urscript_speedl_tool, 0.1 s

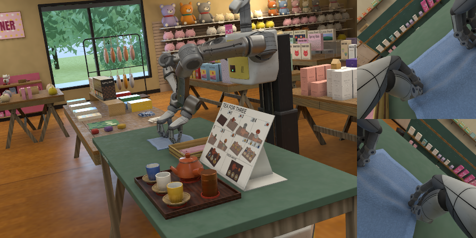R -137 576 2197, -1 100 -1, -90 -2 -43, 0, tips 19 48 131, 31 56 133, 6 61 134, -11 57 131. L -72 575 2027, -2 100 -1, 96 2 27, 0, tips 18 -46 134, 25 -57 136, 6 -56 135, -11 -53 132. Base. Camera 593, -2 21 98, 99 11 0

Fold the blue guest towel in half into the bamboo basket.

speedl(in_tool([0.000, 0.000, 0.000, 0.00, 0.00, 0.00]), a=5) # right
rq_move(255) # right
set_thumb([0.000, 0.000, 0.000]) # right
set_index([-0.001, 0.003, 0.013]) # right
set_middle([0.000, 0.000, 0.000]) # right
set_ring([0.000, 0.000, 0.000]) # right
speedl(in_tool([0.000, 0.000, 0.000, 0.00, 0.00, 0.00]), a=5) # left
rq_move(255) # left
set_thumb([-0.001, 0.020, -0.001]) # left
set_index([0.000, -0.017, -0.004]) # left
set_middle([0.000, -0.025, -0.005]) # left
set_ring([0.000, -0.034, 0.001]) # left
set_base([0.000, 0.000, 0.00])
